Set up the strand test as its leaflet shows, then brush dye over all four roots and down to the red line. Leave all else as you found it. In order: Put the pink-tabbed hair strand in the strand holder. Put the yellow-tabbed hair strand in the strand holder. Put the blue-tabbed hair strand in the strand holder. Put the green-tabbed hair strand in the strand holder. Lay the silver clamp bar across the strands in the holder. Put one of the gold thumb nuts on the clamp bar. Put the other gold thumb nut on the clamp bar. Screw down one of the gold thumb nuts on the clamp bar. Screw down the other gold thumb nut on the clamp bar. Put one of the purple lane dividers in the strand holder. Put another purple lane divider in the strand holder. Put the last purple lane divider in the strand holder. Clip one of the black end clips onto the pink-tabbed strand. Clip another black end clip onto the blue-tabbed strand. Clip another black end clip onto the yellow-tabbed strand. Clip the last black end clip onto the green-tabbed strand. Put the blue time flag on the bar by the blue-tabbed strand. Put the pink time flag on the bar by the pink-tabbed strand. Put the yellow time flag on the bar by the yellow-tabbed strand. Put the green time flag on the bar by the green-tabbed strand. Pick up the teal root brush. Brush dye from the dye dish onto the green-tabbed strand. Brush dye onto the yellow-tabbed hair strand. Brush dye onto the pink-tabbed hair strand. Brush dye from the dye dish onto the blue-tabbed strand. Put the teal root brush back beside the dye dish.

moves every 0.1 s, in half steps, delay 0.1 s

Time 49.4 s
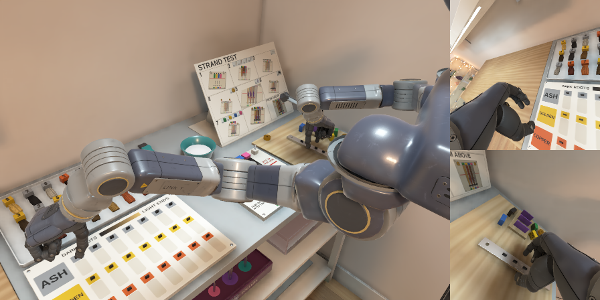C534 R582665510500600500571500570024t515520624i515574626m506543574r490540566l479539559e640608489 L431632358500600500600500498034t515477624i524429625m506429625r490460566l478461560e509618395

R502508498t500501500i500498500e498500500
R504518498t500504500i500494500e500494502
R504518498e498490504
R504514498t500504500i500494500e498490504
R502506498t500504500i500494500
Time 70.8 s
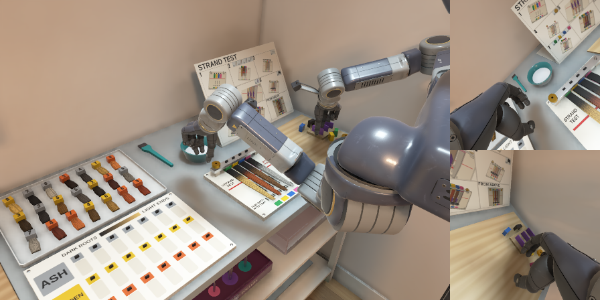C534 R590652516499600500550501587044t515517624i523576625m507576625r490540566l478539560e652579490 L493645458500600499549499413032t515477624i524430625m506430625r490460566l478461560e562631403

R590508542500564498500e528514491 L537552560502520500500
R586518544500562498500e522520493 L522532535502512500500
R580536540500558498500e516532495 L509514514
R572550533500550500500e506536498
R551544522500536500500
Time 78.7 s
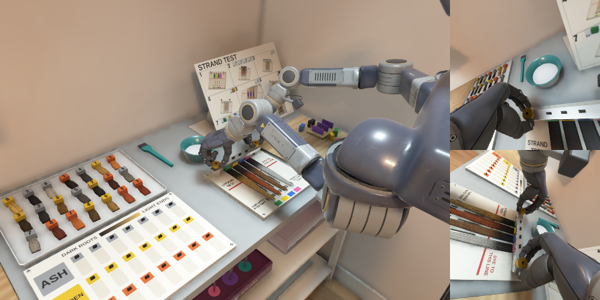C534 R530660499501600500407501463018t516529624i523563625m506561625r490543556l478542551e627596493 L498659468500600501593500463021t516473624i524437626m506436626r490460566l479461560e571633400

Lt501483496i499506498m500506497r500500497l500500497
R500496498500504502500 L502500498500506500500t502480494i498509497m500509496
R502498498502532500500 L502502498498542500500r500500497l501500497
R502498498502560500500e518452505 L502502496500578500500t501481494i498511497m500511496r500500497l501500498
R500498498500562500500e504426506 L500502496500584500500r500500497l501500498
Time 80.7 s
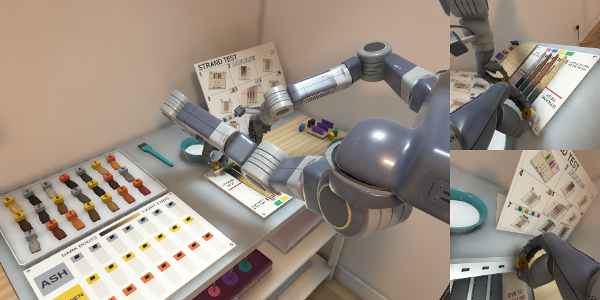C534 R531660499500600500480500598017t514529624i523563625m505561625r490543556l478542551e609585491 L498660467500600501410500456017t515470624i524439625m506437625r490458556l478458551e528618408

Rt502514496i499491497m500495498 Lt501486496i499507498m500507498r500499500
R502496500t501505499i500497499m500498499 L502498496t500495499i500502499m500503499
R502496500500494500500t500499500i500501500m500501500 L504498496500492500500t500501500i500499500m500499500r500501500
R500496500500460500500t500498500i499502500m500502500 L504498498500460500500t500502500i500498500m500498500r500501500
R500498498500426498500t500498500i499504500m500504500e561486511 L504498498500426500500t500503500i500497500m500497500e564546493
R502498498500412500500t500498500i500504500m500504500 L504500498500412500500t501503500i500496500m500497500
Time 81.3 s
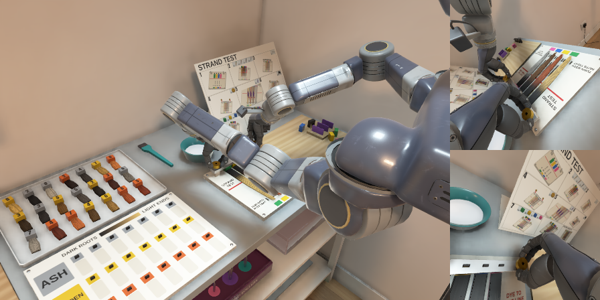C534 R530660499501600500460500592022t515526624i523564625m505563625r490543556l478542551e616583493 L499660467500600500422500438022t515473624i524437626m506434626r490458556l478458551e536625407

R502500498500412500500e558478505 L502500500500412500500
R500500496498418500500e538466500 L500498500500420500500
R498498498498430500500m500502500r500498503l500499501 L498498498500432500500t500499500i500498500r500502503l500501501
R498496498500440502500r500498506l501498505 L498500498500442500500r500501506l501502505e545516488
R498496498500446502500m501502500r500499505l500499504 L500498498500448500500t499500500r500501505l500502504
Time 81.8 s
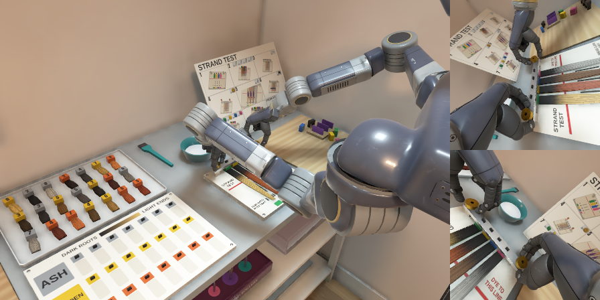C534 R531660499502600500408501540028t515525624i524568626m505567625r490541557l478541552e627578493 L499660467500600500486500401027t515475624i524433626m506432626r490460558l478459551e553634402

R500500498500446500500t500501500r500500503l500499503 L502498498500448500500l501502506
R500500498500444500500r500500502l501498503e514570501 L500500498500444500500r500500502
R498498496500442500500e512596495 L500500498500442500500r500500502l501501504
R498498496500440500500r500500502l501499503e496598490 L500498498500442500500r500500502l500500502
R500498498500430500500r500500502e469588485 L500498498500432500500r500500502
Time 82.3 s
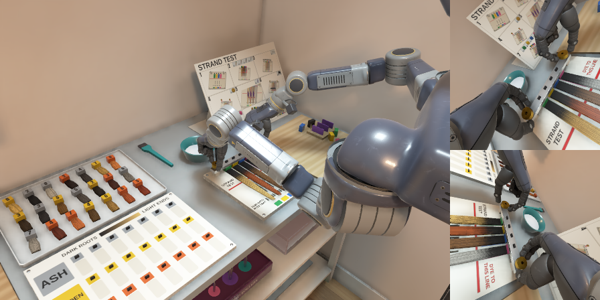C534 R530659499501600500401501488028t515526624i524568626m506568625r490541563l479538557e630597493 L499660467500600500539500408028t515475624i524432626m506432626r490460563l479461559e564637398

R500500496500414500500r500500502 L500500498500416500500r500500502
R502502494500404500500r500500502l500501501 L500500500500406500500
R500500496502398500500 L500498500500400500500
R500498496502414500500 L500496498500414500500
R500496496500454498500 L500496498500454500500
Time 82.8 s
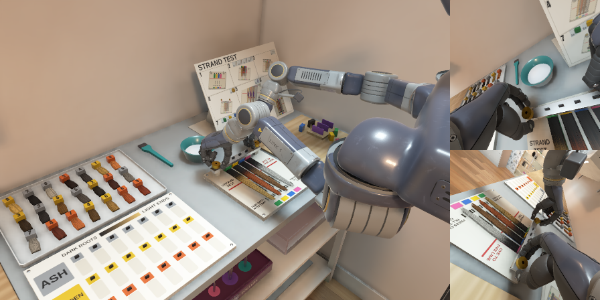C534 R530660499500600500443500418028t515526624i524568626m506568625r490541566l478539559e608603489 L499660468500600501594500467028t515475624i524432626m506432626r490460566l479461560e571632401

L500498496
R502498498502498500500
hold
hold
hold
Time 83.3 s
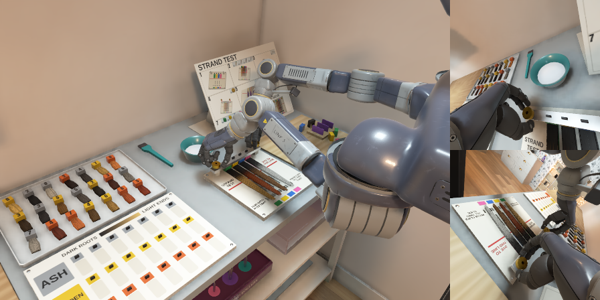C534 R530660499500600500454501411028t515526624i524568626m506568625r490541566l478539559e606602488 L498659467500600500598500478028t515475624i524432626m506432626r490460566l479461560e571631402

R500496498t500503500i500497500m500498500 L498500500t500498500i500503500m500503500
Rt500505500i500495500m500495500 L498500500t500495500i500506500m500506500
Rt500505500i500495500 L500500500e500492506
R502500496t500505500i500499500m500495500 L500502498t500496500i500506500m501506500
Rt500500499m500495500 Lt501501500i500506500m501501499
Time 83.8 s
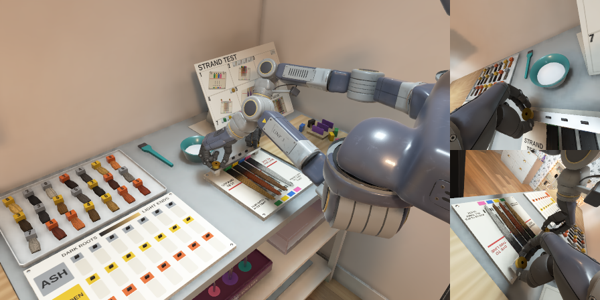C534 R530659499500600501454501411021t515529625i524565626m506564625r490541566l478539559e606602488 L498660468500600500598500478020t514472625i524438626m506436626r490460566l479461560e571631402

R502500498500508500500t500502499i500497499m499500500 L500502498500506500500t501499500i500502500m500502499
R500500498500544500500t501510497i499493498m500497498r500500499l500500499e551508512 L502502498498542498500t501491498i499503499m499505498l500500499
R502500498502582500500t502517496i499491498m500495497r500500497l501500497 L504500496500582498500t501483495i498505497m499508497r500500497l501500497
R504498498502594500500t503518495i499491497m500493497e601510511 L504498496502596500500t500483495i498507497m500508497
R502498498500594502500t504518495i498489497m499492497r500500497l501501497 L500498496502594502500t500483495i498509497m500509496r500500497l501499497
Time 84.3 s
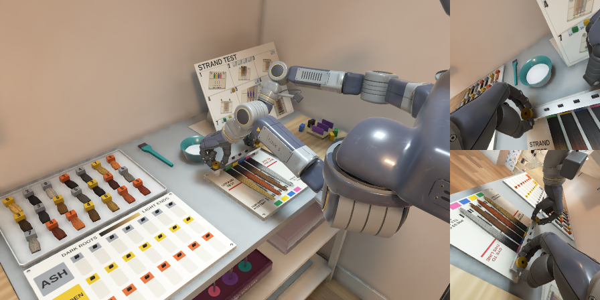C534 R531660499501600501416502445017t513531624i524565626m506563625r490541563l479539557e622604491 L499660468501600499575499434017t516470624i524439625m506437626r490460563l479461557e569635399

R500498496500588502500t505519494i498488496m499491496r500500497l501501497e564486505 L500498496502588500500t500482495i499510497m500511496r500500497l501500497
R500498496500578502500 L500498496502578500500t500481494l500500498
R500498496500572500500m500492497r500500497l500500498 L498498498502572500500t499481494r500500497l500500498
R500498496500572500500l500500498e510492502 L500498498500572500500r500500497l500500498
R500498496500574500500r500501497l500500498e502536492 L500498498500574500500
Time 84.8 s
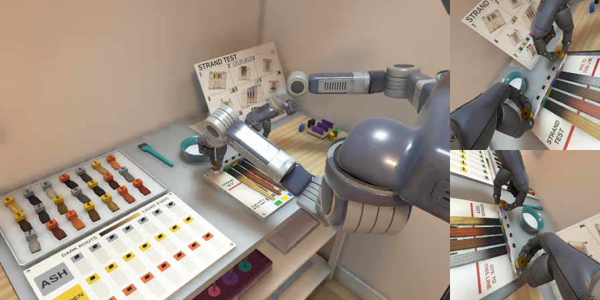C534 R531660499501600500402501517017t513531624i524564625m506562625r490540559l479540553e634599492 L499660468500600499509499400017t516471624i524440625m506437626r491460559l479461554e557635401

R500498496500574502500e487568483 L498498498502574498500r499499498l500499498
R498498496502582502500e469576477 L498498498502582498500
R498498496502596500500t505520494r500501498l500501499 L500498498500594500500
R498498498500600500500 L498498498500596500500i498508497r500499499l500499499e415444522
R498498498500594500500 L498498498502592498500
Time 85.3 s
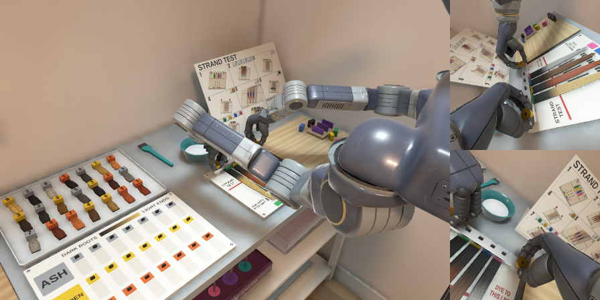C534 R531660499500600500446500584017t513531624i524563625m506561625r490542556l478541551e624614488 L499660467500600499433499426017t516471624i524440625m506438625r490459557l478459552e537625407

R500498498502580500500 L498498498502578500500
R500498498502546498500t507521493i498490497r500501499l500501500 L498498498500544500500t498480493m500509496r500498499
hold
hold
Rt506519494i498490497m500494497 L500496500t497483494i498508497m499509496
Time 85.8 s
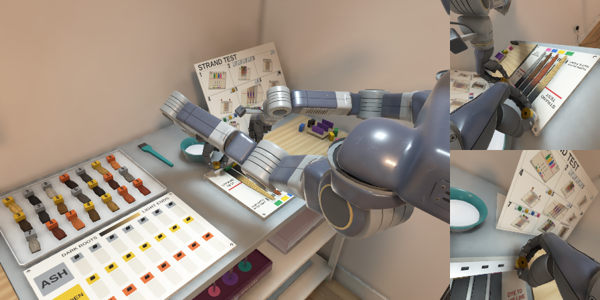C534 R531660499500600501480499598017t514531624i524564625m506561625r490543556l478542551e614616485 L498660467500600500411500455017t516470624i524440625m507437626r490457556l478459551e527618408

R498496500500494500500t502508498i499495499m500497499 L500496500500494500500t499492498i499504499m500504499
R498496500500462500500t499500500i501500500m500501500e533490511 L500496500500460500500t501500500i500499500m500499500
R498498500500426498500t500498500i500502500m500502500 L500498502500424502500t500502500i500498500m500498500
R500500500498406498500t500498500i500503500m500503500e575488513 L502498502500406502500t500503500i500497500m500497500e584554488
R502502500498400498500t500498500i500504500m500504500e571478511 L502498498498400500500t500503500i500497500m500497500
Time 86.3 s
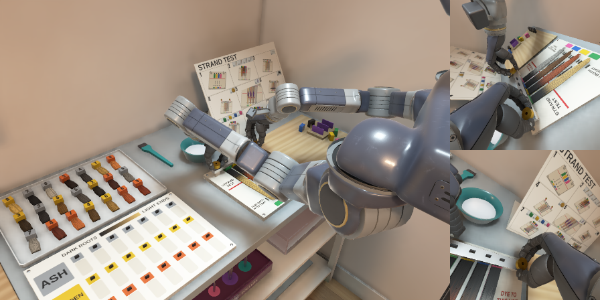C534 R530660499501600500437500578023t514527625i524565626m506564625r490543556l478542551e626614488 L498660468500600500442500419023t516474624i524437626m507435626r490457556l478459551e540627406

R502500498500406500500t499498500e555466512 L502500496498404500500t501502500i500497500m500497500
R502498500500416500500t499498499 L500500498500414500500
R502498500498422500500t500499499m500501500r500499502l500499501 L500500498500422500500t500499500i500497500m500498500r500501502l500501502
R498498500498424500500t501500500m500501500r500498506l501498505 L500500498500426500500t499499500m500499500r500502506l500502505
R498498498500424500500i499500500m500501500r500499504l500499503 L500498498500426500500r500501505l500501504e553510486
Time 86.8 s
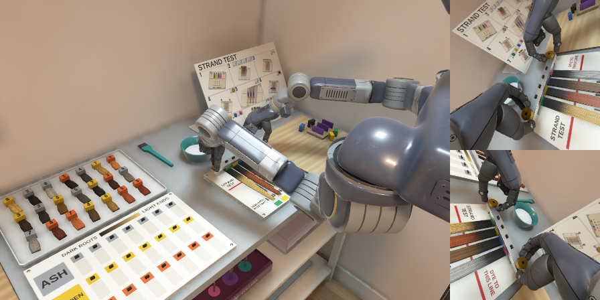C534 R531660499501600500400501508028t514525624i524568626m506567625r490542558l478541553e633608490 L498660468501600500519500402028t516475624i524432626m507431626r490458558l478460553e559636400

R500498498500422500500r500497504l501499506 L500498498500422500500t499500500r500501503
R500498498500414500500t501500500r500499505 L500498498498414500500i499500500r500500502l501500502
R500500496500406500500l501499504 L500500498498408500500r500500502
R500500494500402500500r500501503e404478498 L500500500500404500500r500500502
R498498496500400500500r500500502 L500498500500402502500r500500502l500500502
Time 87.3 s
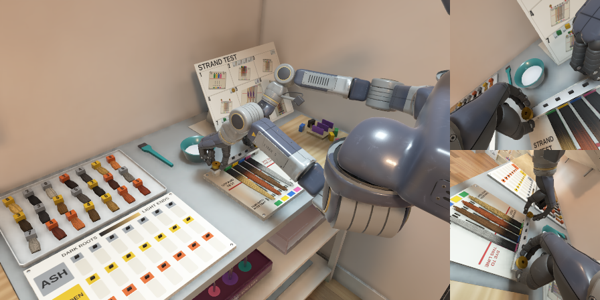C534 R531660499501600501428501431028t515525624i523568626m506568625r490540565l479539559e617607489 L498660468501600500586499449028t515475624i523432626m507431626r490459563l479461557e570634399

R498496498500428500500 L500496498500430502500r500500502
R500498496500470500500 L498496498500470502500r500500502l500500502
L500498496
Lr500501501
hold
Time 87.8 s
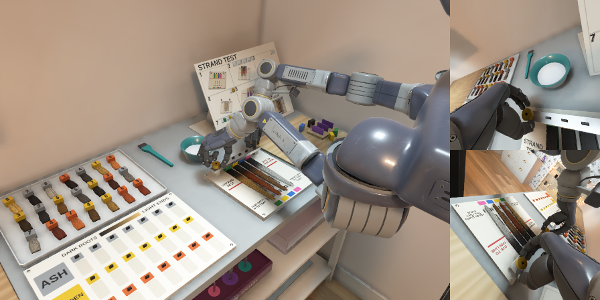C534 R530660499500600501454501411028t515525624i523568626m506568625r490540566l479539559e605604488 L498660468499600500598501479028t515475624i523432626m507431626r490459566l479461559e571631402

hold
hold
L500502498500500498500
R502500496
hold
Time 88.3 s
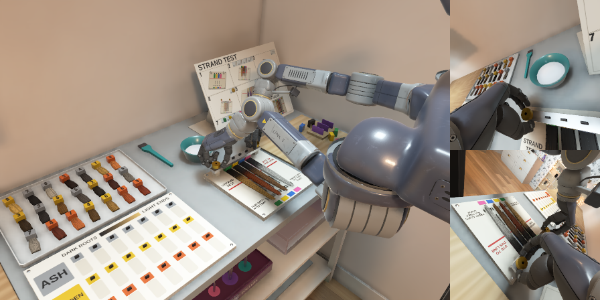C534 R530660499500600501454501411028t515525624i523568626m506568625r490540566l479539559e606604488 L498660468500600500598500479028t515475624i523432626m507431626r490460566l479461559e571631402

hold
R500496498t500502500i500498500m500499500 L502496496t500498500i500502500m500503500
Rt500506500i500494500m500496500 L502494494t500495500i500506500m500506500
L500496496500500502500m500506500
Rt500505500i500494500m500496500 Lt499495500i500506500m500506499
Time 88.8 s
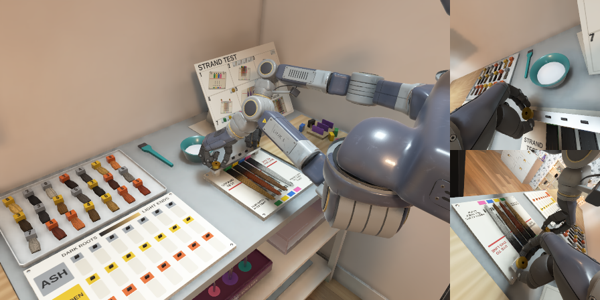C534 R530660499500600501454501411021t515529625i524565626m506565625r490540566l479539559e605604488 L498660468500600500598500479021t516472625i523436626m507435626r490460566l479461559e571631402

Rt500500499i500499499m500496500 Lt499500500i500506500m500501499
R502500498500508500500m500496500 L500500496500506500500t500492498i500504499m499505498
R502500498500544500500t501505499i500495499m500499500 L502502496500544498500t501484495i499506497m499508496r500500497l500500498e504510490
R502500498500582500500t501513497i499491498m500497498r500501498l500500498e593524514 L504502496500582498500t502481494i499507497m499509497l501500497
R504498498502596500500t502518496i499489498m500495497r500500497 L502500496500594500500t501480494i498509497m500509497r500500497
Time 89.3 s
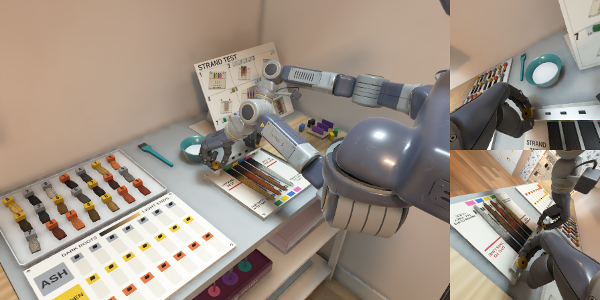C534 R530660499501600501428501431019t514529624i524564626m506563625r490540566l479539559e617607489 L498660468501600500586499449018t516470624i524438625m506437625r490460564l479461558e571633400

R502498498500594502500t503520494i498488496m500492496l501500497 L500500496500596502500i498510497m500511496r500500497l501499498
R500498498500590502500t505520494i498487496m500490496r500500497e568502501 L500500496502592500500r500500497l500500498
R500498496500584502500i497487496r500500497l501501497 L500498498502584500500r500500497l500500498
R502498496500580502500e530510495 L500500498500580500500r500500497l500500498
R502500496500582500500m499492496r500500497l500500498e507546482 L500500496500582498500
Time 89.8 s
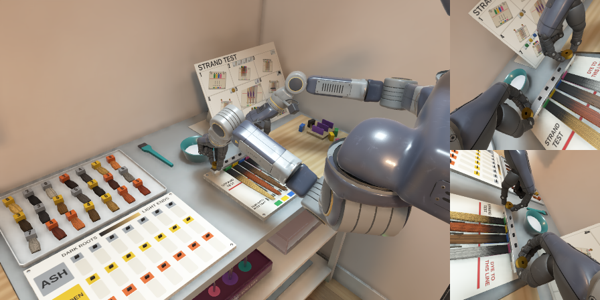C534 R531660499501600501400501507017t514531624i524563626m506562625r491540561l479540555e634609489 L498660468499600499519499402017t516470624i524438625m506437625r490460560l479460554e560635401

R500498496500584500500l500500498e485576469 L500498496502584498500t500481493m500510496r500499498l500499498
R500498496500588500500r499500497l500500498e464578464 L500500496502588500500
R500498498502596500500 L502500498500594500500
R500498498502602500500 L500498498500598500500r499499499l500499498
R500498498502602500500t505521493m500493497r500501499l500501499e417508488 L500498496500598500500e413438520
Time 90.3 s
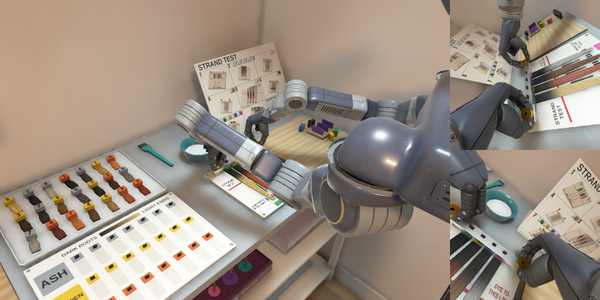C534 R531660499500600500441500581017t514530624i524563626m505561624r490540558l479540552e624625482 L499660467500600499437499423017t516471624i523439625m507438625r490459557l478459552e538626406

R500498498502590500500 L500498496502588500500
R500498498502552500500 L500498496502552498500t500480494r500499499
R500498498500518498500r500502499l500501499
hold
hold
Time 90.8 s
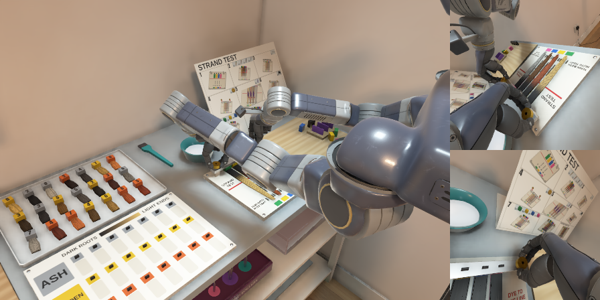C534 R531660499500600501480499598017t514530624i524563626m505561624r490542556l478542551e613625480 L498660467500600500411500455017t516471624i523439625m507437625r490458556l478458551e528618408

hold
hold
L502498498
L502496498
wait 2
Rt505515495i499492497m500496498 L502496498t500486496i499506498m500507498
R500496500500494500500t501504499i500498499m500499499 L502494498500494502500t500496499i500502499m500502499
R500498500500460498500t500499500i500501500m500501500e533496511 L502496498500462502500t500501500i500499500m500499500
R500500498500424498500t500498500i500503500m500503500 L502498500500426500500t500502500i500498500m500498500
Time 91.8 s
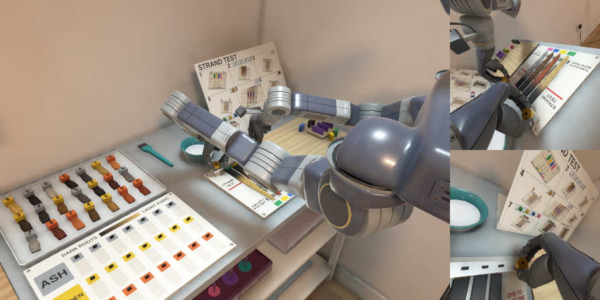C534 R531660499500600501468499595020t514527625i524563626m505562624r490542556l478542551e617625481 L498660467500600500417500444020t515472624i524438625m507436626r490458556l478458551e532621408

R502500498498406498500t500498499i500504500m500504500e573492513 L502498500500408500500t500503500i500496500m500497500
R502500498498400498500t500497500i500504500m500505500 L502500498500402500500t500503500i500496500m500497500e585546482
R500500500498402500500 L500500498500404500500t501503500
R500500500498408500500i500503500m500501500r500499501l500499501 L500500498500410500500
R500498498500412500500t501500500i500501500m500500501r500497503 L500500498500414500500t500499500i500498500m500499499r500500503l500501504e567526479
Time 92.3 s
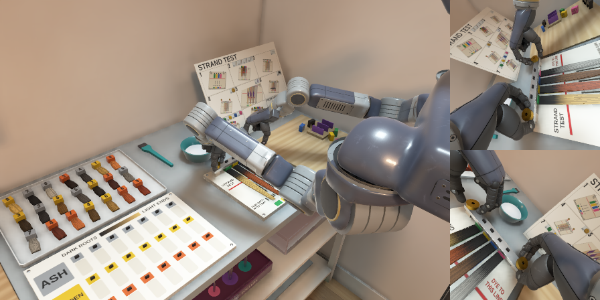C534 R531660499501600501406501534029t514524625i524568626m505567624r490542556l478541551e632621484 L499660468500600500492500400028t516477624i524434625m507432626r490458556l478458551e553633402

R500498498500414500500t501501500m501501501r500499506l501498505e495470516 L498500498500414500500r500501504l500501503
R500498498498414500500r500499505l501499504 L500498498500414500500r500502507l501502506
R500498498498412500500l501498504 L500498498500412500500l500500503
R500498496498408500500r500500502l500499504 L500500498500408500500r500501505l500500503
R498498496500402500500r500500502l500500504e412466506 L500500498498404500500r500500502l500500502
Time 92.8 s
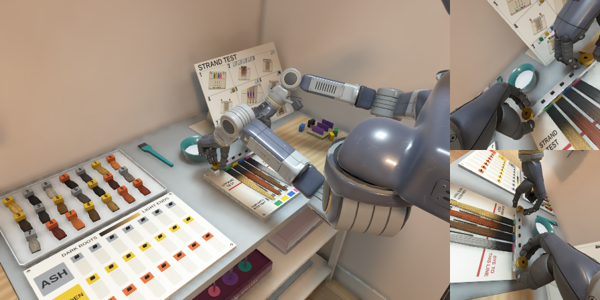C534 R531660499501600500412501452028t514525625i524569626m506568625r490540563l479539557e623615487 L499660468501600500570500429028t515475624i524432625m507432625r490460564l478460557e569636398

R498500496500400500500r500500502 L500498500498400500500r500500502
R500498496500414500500r500500502 L500496500500416502500
R500496496500454500500r500500502 L500496498500454502500l500500501
L500498496
hold
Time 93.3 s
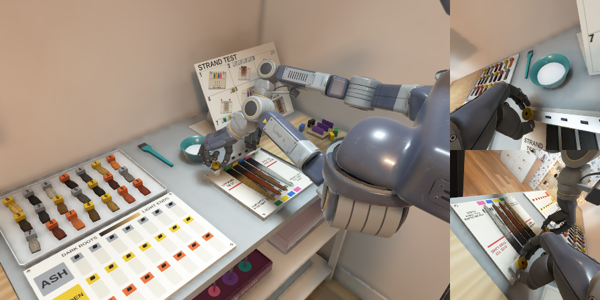C534 R530660499501600500454501411028t514525625i524569626m506568625r490540566l479539560e605607486 L498660468500600500598500479028t515475624i524432625m507432625r490460566l478460559e571631402

hold
R502500498500500500500 Ll501501501
R500500498
L500502498
hold
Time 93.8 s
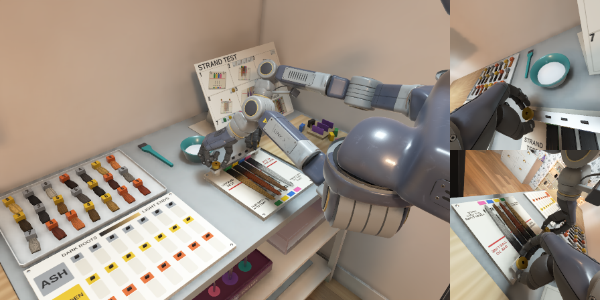C534 R530660499501600500454500411028t514525625i524569626m506568625r490540566l479539560e605607486 L498660468500600500598500479028t515475624i524432625m507432625r490460566l479461560e571631402

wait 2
Rt501506500i500494500m500495500 Lt500495500i500505500m499505500
L498496496
Rt500506500i500493500m500495500 L498498496t500495500i500505500m500505500
Rt500500499i499498499m500495500 L500500498t499500500i500506500m500502500
Rt500504499i499496499m500499500 Li500506500m500499500
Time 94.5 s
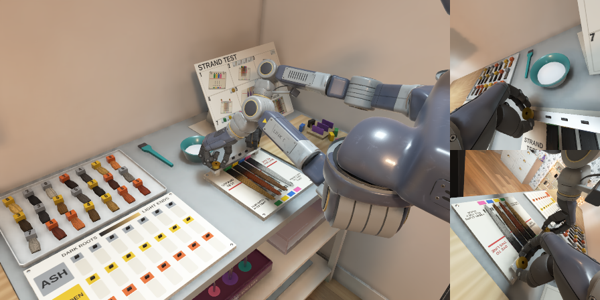C534 R530660499501600500454501411020t515528625i525564626m506564625r490540566l479539560e605607486 L498660468500600500598500479021t515472625i524437626m506436625r490460566l479461560e571631402

R502500498500508500500t501513497i499493498m500496498r500501498l500500498 L500500498500508500500t500495499i499502499m500502499e504496502
R502500498502544500500t502520494i499490497m500493496r500500497e550518510 L502500498500544500500t501486497i499504498m500506498r500499498l500500498
R502500498502582500500t503522493i498488496m499491496l501500497 L504500496500582500500t501485496r500500497
R502498498500596502500r500500497 L502498496500596500500t501485496i499506498m500506498l501500497
R500498498500598502500r500500497l501501498e584528498 L500498496500598500500t501485495i498508497m500508497r500500497
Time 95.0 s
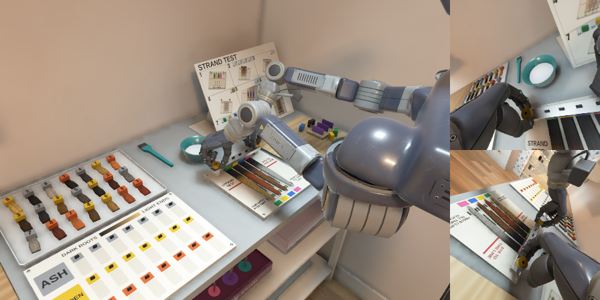C534 R531660499501600501421501438017t513531624i524563626m506563625r490540563l479539557e621614487 L499660468500600499581500441018t516470624i524437626m506436625r490460564l479461558e570634399

R500498498502596500500l500500498 L500500496502596500500t501483495i498509497m499509496r500500497l501499497
R500498496500592500500r500500497l500500498e541538480 L500498496502594500500t501481494i498510497m499510496r500500497
R500498496500592502500e512574459 L500498498500594500500r500500497l500500498
R500498498500594502500r500501497l500501498e492570458 L500498498500594500500r500500497l500500498
R500498498500596500500 L500498496500594498500t500480493i499509497l500500498
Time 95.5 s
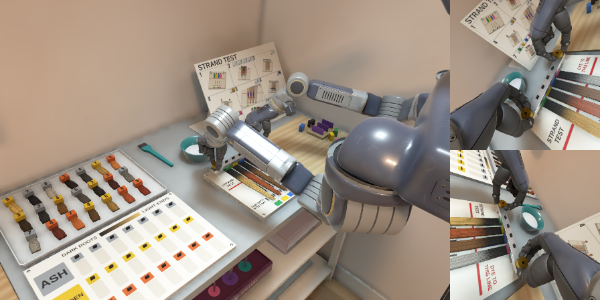C534 R531660499501600500403500523017t514530624i524563626m505562625r491540559l479540554e631627481 L499660468499600499503499400017t516470624i523439625m506437625r490460560l479460554e555633403

R500498498502600500500 L500498498500600498500
R500498498502604500500t505521493r499501498l500501498 L500498498500604500500r500499498l500499498e407448526
R500498500500604500500 L500498498502602500500
R500498500500596498500e415494490 L500498498502594498500
R500498498502562498500r500502499 L500498498500560498500t499480493r499498499l500499499
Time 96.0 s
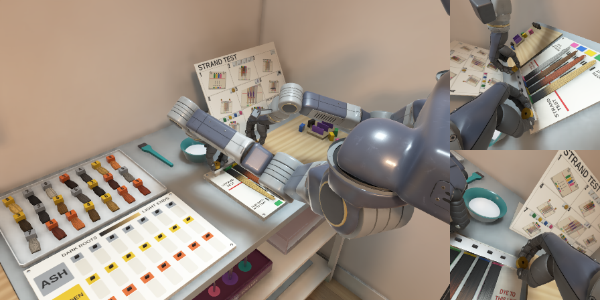C534 R531660499500600500462500593017t514530624i524563625m505562625r490542556l478541551e615631476 L498660467500600500420500440017t516470624i524439625m506437625r491459557l479459551e531620408

L500498498
hold
L502498498500500502500
hold
Rt504517495i498491498m500494498 Lt499484495i499507498m500507497
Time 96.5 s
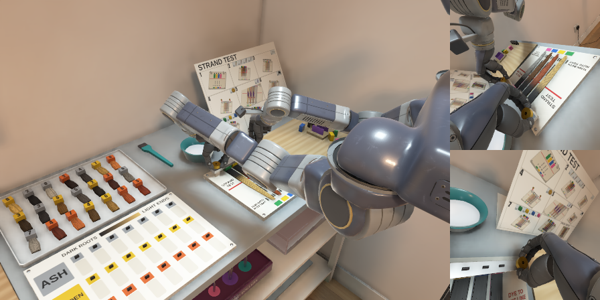C534 R531660499500600501480499598017t514530624i524563625m505562625r490543556l478541551e612631476 L498660467500600500411500455017t516470624i524439625m506437625r490458556l478458551e528618408

R500496500t501507498i499496499m500498499 Lt500494498i500503499m500503499
R500496500500496498500t500499500i500501500m500501500 L502496500500496500500t500501500i500499500m500499500
R500498500500466498500t500498500i500502500m500502500 L502498500500464500500t500502500i500498500m500498500
R502500500500428498500t500498500i500504500m500503500e559500513 L502498500500428500500t500502500i500497500m500497500
R504500498498406498500t500498500i500505500m500504500 L502500498500408500500t500503500i500497500m500497500e582554488
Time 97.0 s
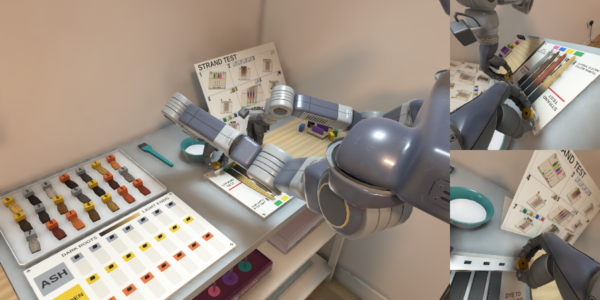C534 R530660499501600501454499589023t514526625i524565626m505564625r490543556l478541551e619631477 L498660467500600500427500432022t516473624i524436625m506434625r490458556l478458551e535624407

R502500498498398498500t500498500 L502500498500398500500i500497500
R500500498498398500500 L502500498500398500500
R500500500498402500500m500501500r500498504l500500502 L500500498500404502500e579534476
R500498500500406500500t501500500m501501500l500499503 L498498498500406502500i500499500r500500503l500501503
R500498498500406500500r500498507l501498506 L498498498500408500500t499500500r500501504
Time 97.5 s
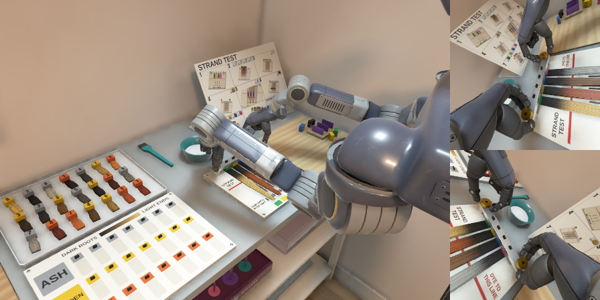C534 R531660499501600501401501515028t514525625i524569626m506567625r490541559l478541553e630626482 L498660468500600500513500401027t516475624i524433625m506432625r490458557l478459551e558635401

R500500496498406500500i500499500 L500500498500408500500i500499500r500502507l501502506e559506483
R498498496498404500500l500500503 L500500500500404500500r500500504l501501503
R498498498500400500500r500500502l500500502 L500498500500400500500m501499500r500500504l500500502
R500498496500398500500r500500502l500500502 L500498498500398500500r500500502l500500502
R500498496500400500500r500500502 L500498498500402500500r500500502
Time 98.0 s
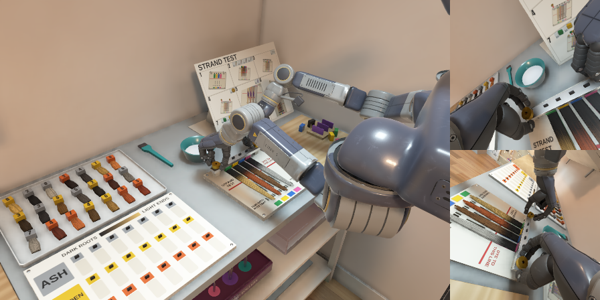C534 R531660499501600501429501429028t514525625i524568626m506568625r490541564l478540558e614615486 L498660468501600500587500451028t515475624i524432625m506432625r490459564l478460557e571633400

R500498496500434500500m500501501r500500502 L500496500498434502500r500500502
R500498496500474500500 L500496498498474502500l500500502
R502498498m500501500 Lr500501501
L502498498l501500501
hold
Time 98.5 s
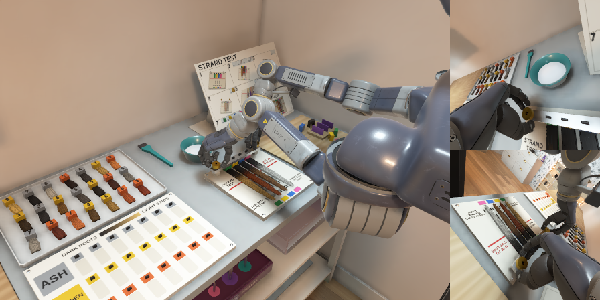C534 R530660499500600501454501411028t514525625i524568626m506569625r490541566l478540559e604610485 L498660468499600500598501479028t515475624i524432625m507431625r490460566l478461559e572630402

hold
R500498498t501506500i500494500m500495500 Lt500495500i500505500m500505500
L500498498502500498500
Rt500506500i500493500m500495500 L500500498t500495500i500505500m500505500
Rt500500499i500499499m500495500 Lt500500499i500506500
